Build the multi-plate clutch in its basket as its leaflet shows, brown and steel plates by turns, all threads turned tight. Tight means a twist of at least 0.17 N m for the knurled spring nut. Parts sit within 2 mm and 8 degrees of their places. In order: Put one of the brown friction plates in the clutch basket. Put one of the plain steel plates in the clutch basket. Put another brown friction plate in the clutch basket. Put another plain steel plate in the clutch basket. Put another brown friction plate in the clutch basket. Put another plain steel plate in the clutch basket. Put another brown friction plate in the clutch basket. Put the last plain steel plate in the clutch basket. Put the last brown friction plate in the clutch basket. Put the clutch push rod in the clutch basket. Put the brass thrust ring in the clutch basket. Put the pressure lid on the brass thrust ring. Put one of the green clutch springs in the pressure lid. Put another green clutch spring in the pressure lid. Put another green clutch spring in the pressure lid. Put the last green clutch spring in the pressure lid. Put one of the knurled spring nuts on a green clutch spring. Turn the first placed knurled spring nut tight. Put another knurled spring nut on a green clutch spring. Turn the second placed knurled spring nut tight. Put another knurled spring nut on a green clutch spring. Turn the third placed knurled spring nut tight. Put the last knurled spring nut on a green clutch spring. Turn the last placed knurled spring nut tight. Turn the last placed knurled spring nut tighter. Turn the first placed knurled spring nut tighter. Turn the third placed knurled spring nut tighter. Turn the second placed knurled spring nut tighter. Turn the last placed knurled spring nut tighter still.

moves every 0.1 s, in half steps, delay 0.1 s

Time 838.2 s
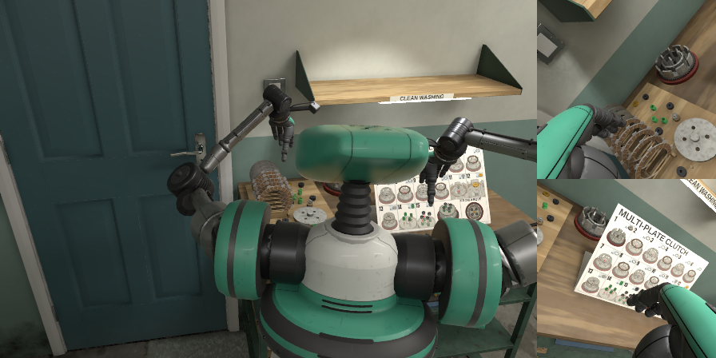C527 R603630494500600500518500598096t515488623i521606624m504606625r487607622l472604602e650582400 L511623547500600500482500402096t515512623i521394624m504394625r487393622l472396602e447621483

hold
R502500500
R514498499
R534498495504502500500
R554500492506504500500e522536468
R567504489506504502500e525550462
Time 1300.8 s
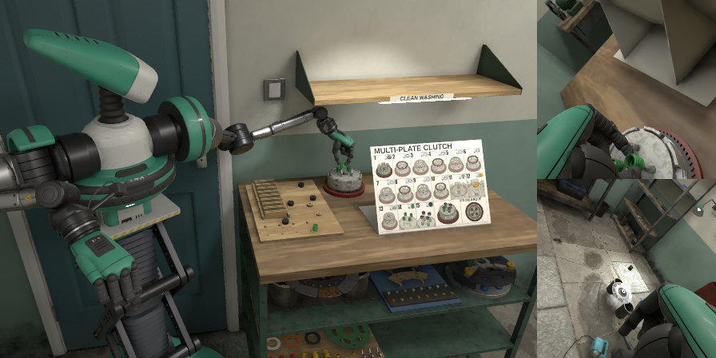C527 R433630388511599492579486440004t515532625i516561626m507543574r490540566l479539559e323595406 L572668623500600500401500512004t515466623i516439625m507455563r490457556l478459551e470635602

L500500500498500499500
L500500500
hold
hold
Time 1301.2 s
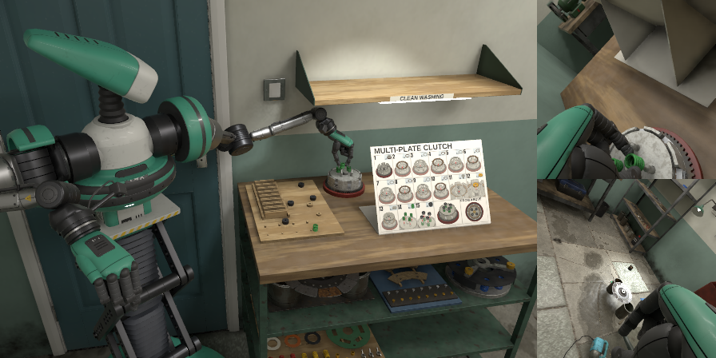C527 R433630388511599492579486440004t515532625i516561626m507543574r490540566l479539559e323595406 L571668623502600499401502512004t515466623i516439625m507455563r490457556l478459551e469636602

L500502500
L500504500501500498500
L498508499
L498512499
L500518500
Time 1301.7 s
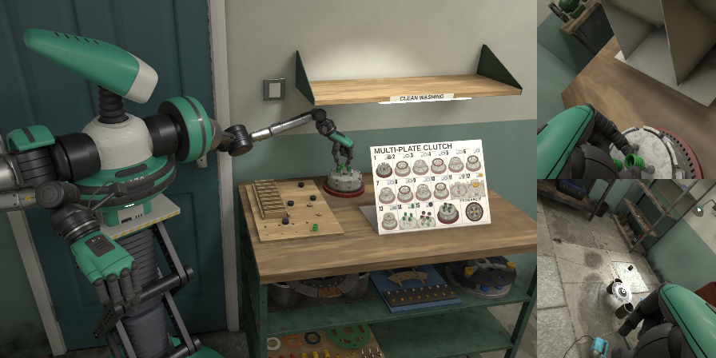C527 R433630388511599492579486440004t515532625i516561626m507543574r490540566l479539559e323595406 L571669623502600499401502512004t515466623i516439625m507455563r490457556l478459551e469637602

L500524500
L500528500
L500528500
L500522500
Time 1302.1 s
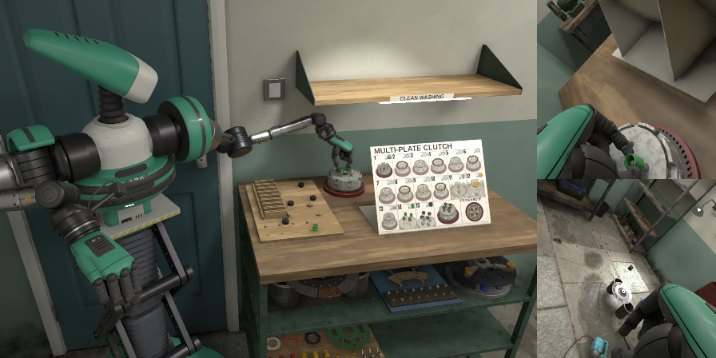C527 R433630388511599492579486440004t515532625i516561626m507543574r490540566l479539559e323595406 L571674623502600499401502512004t515466623i516439625m507455563r490457556l478459551e468638601

L500514500
L500508500
L500502500
hold
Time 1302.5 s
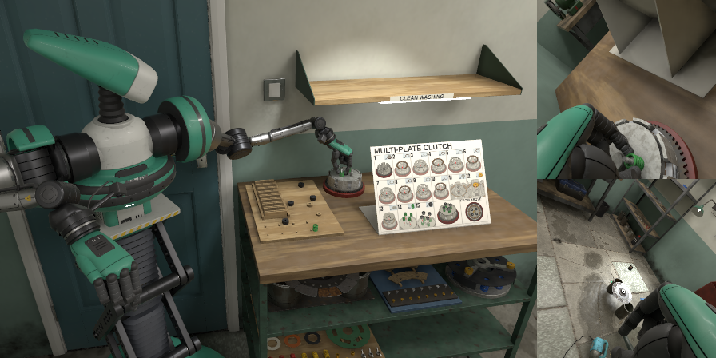C527 R433630388511599492579486440004t515532625i516561626m507543574r490540566l479539559e323595406 L571678623502600499401502511004t515466623i516439625m507455563r490457556l478459551e468639601

hold
Lt501493498i501509497l500499500
Lt500498499i500503499
Lt500501500i500499500l500501500
Lt500501500i500498500l500501500
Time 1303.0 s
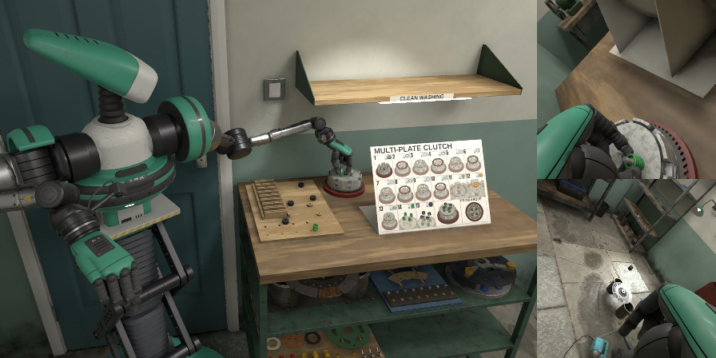C527 R433630388511599492579486440004t515532625i516561626m507543574r490540566l479539559e323595406 L571678623502600499401502512006t515467624i515439625m507455563r490457556l478458551e468639601

Lt500501500i500498500
Lt500502500i500498500
Lt500502500i500498500
Lt500502500i500498500m500500502r500501502l501500502
Lt500503500i500498500m500501506r500501504l501500503
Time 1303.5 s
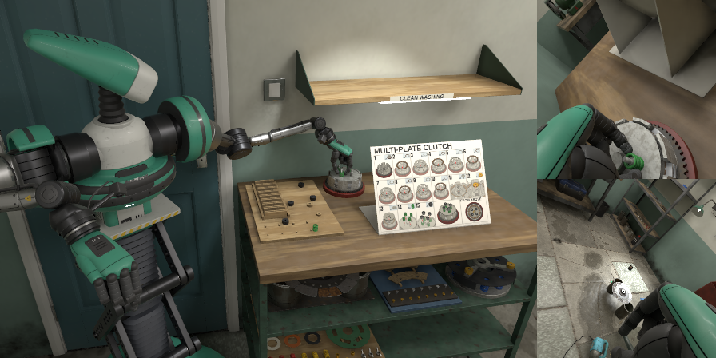C527 R433630388511599492579486440004t515532625i516561626m507543574r490540566l479539559e323595406 L571678623502600499401502512010t515470624i516435625m507455563r490457556l478459551e468639601

Ll501501503
Lm500499504r500501506l501501505
Lm499499504
Lt500501501m500500502r500501505l500501504
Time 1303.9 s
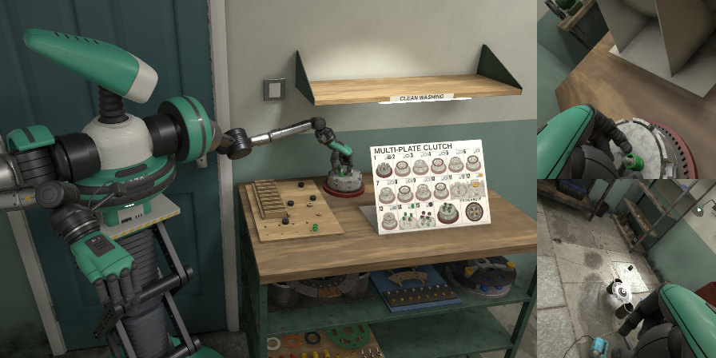C527 R433630388511599492579486440004t515532625i516561626m507543574r490540566l479539559e323595406 L571678623502600499401502512013t515472624i516434625m507455569r490459562l479461556e468639601

L500498500t500502501i499498500m500500502r500500502l500500502
L500488500m500500502r500500502
L500476500t500501500
L498462496m500500502
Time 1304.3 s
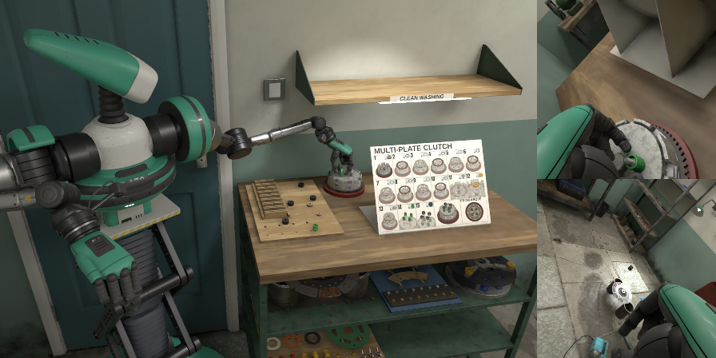C527 R433630388511599492579486440004t515532625i516561626m507543574r490540566l479539559e323595406 L572676623502600499401502512015t515474625i515432625m506455572r490460566l479461559e468639601

L494452487500496500500e488488512
L483462462500488500500m500501501
L473482437500482500500m500501501
L461504414499476502500
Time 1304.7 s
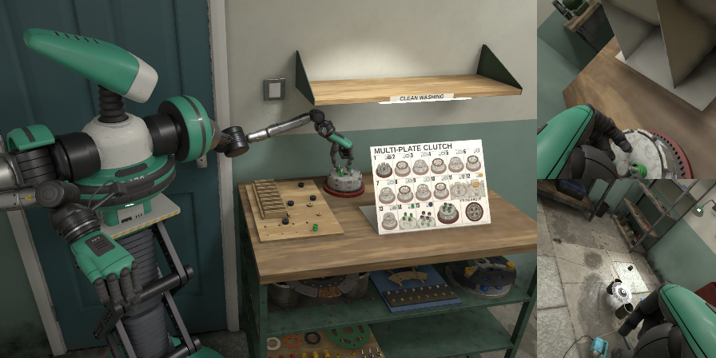C527 R433629388511599492579486440004t515532625i516561626m507543574r490540566l479539559e323594406 L570669619503600500400503508016t515474624i515431625m507456573r490460566l479461559e465638603

L456514399501472503500
L454518393499470502500
L454518393499470502500
L454520393499470502500
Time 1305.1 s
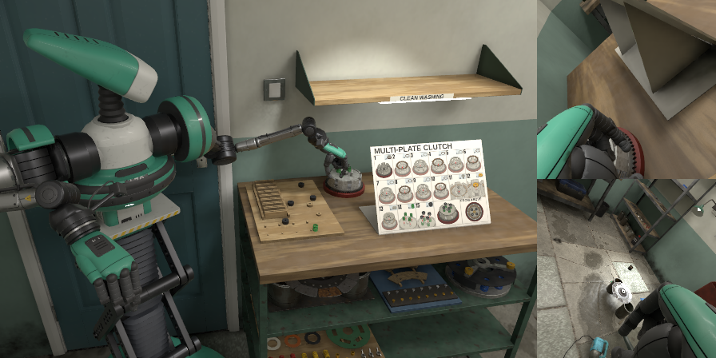C527 R433630388511599492579486440004t515532625i516561626m507543574r490540566l479539559e323594406 L560671597502600500401502486015t515474624i515431625m507456574r490460566l479461559e455646601

L454520393499470502500
L454520393499470502500e494522483
L454518393499470502500e506518483
L454518393499470502500e515518479
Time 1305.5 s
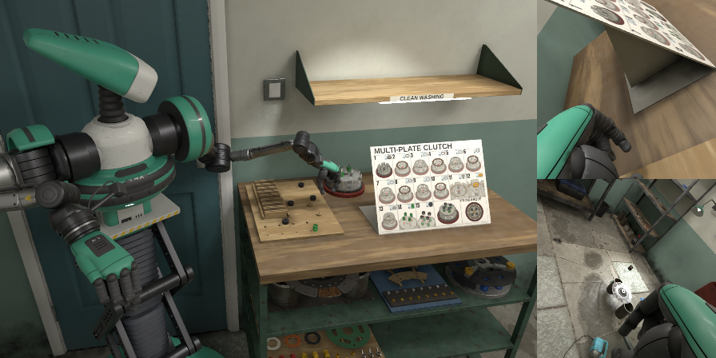C527 R433630388511599492579486440004t515532625i516561626m507543574r490540566l479539559e323594406 L550675574501600501406501465015t515474624i515431625m507456574r490460566l479461559e451652598

L454518393499470502500e525520473
L457518397499470502500e535518469
L459518405499472502500e539518465
L470514426499478502500
